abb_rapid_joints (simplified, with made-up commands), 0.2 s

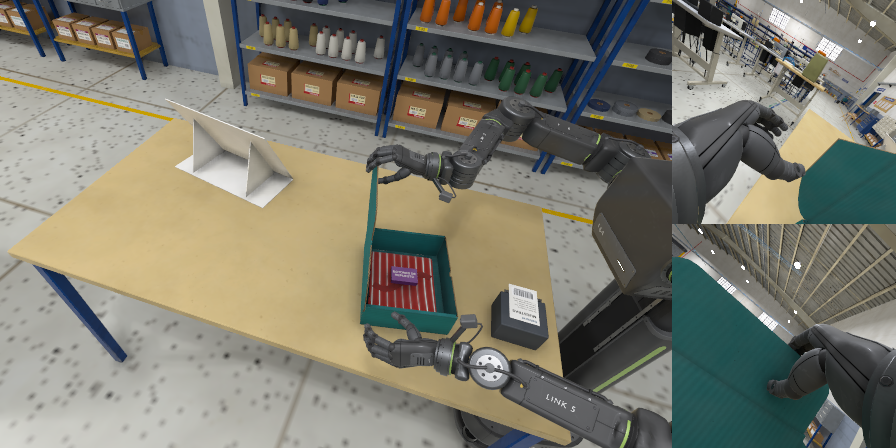R joints 100 22 -98 84 9 -62 93, 727 -42 377, 79 -1 -62, 62 0 79, 29, tips 12 18 105, 17 59 106, 3 59 106, -11 59 102, -23 63 92. L joints 81 62 -90 89 27 -12 140, 687 276 257, 54 -78 -31, -82 -57 0, 51, tips 13 -8 105, 18 -71 105, 3 -72 105, -11 -73 102, -24 -74 91. Torso joints 713. Base. Camera 788 648 906, 2 -70 -72, -99 -10 7
T_ROB_R: MoveAbsJ [100.1,21.7,-97.6,84.4,9.2,-62.3,92.6], v10, fine, tool0;
T_ROB_R: g_MoveTo 28.8;
T_ROB_R: Set_thumb [12.4,17.8,104.7];
T_ROB_R: Set_index [17.4,59.0,105.8];
T_ROB_R: Set_middle [3.0,59.3,105.7];
T_ROB_R: Set_ring [-10.7,59.4,102.0];
T_ROB_R: Set_little [-23.1,62.8,91.8];
T_ROB_L: MoveAbsJ [81.3,62.0,-90.5,89.2,27.1,-12.1,139.8], v10, fine, tool0;
T_ROB_L: g_MoveTo 51.4;
T_ROB_L: Set_thumb [12.8,-7.5,104.7];
T_ROB_L: Set_index [17.7,-71.3,105.3];
T_ROB_L: Set_middle [3.4,-71.6,105.3];
T_ROB_L: Set_ring [-10.8,-72.6,102.4];
T_ROB_L: Set_little [-23.5,-74.1,91.3];
Set_torso [712.9];
Set_base [0.0,0.0,0.0];

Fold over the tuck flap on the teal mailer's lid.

T_ROB_R: MoveAbsJ [94.9,21.9,-99.4,85.5,-11.4,-65.5,103.2], v150, fine, tool0;
T_ROB_R: g_MoveTo 12.0;
T_ROB_R: Set_thumb [12.9,24.9,102.7];
T_ROB_R: Set_index [17.4,54.1,104.3];
T_ROB_R: Set_middle [3.0,56.9,104.2];
T_ROB_R: Set_ring [-10.7,53.9,102.0];
T_ROB_R: Set_little [-23.1,62.4,92.0];
T_ROB_L: MoveAbsJ [81.3,61.8,-90.6,88.8,27.2,-12.0,139.7], v10, fine, tool0;
T_ROB_L: g_MoveTo 51.8;
T_ROB_L: Set_thumb [12.9,-7.2,104.7];
T_ROB_L: Set_index [17.7,-71.5,105.3];
T_ROB_L: Set_middle [3.4,-71.8,105.3];
T_ROB_L: Set_ring [-10.8,-72.4,102.3];
T_ROB_L: Set_little [-23.5,-74.0,91.3];
Set_base [0.1,0.1,0.0];
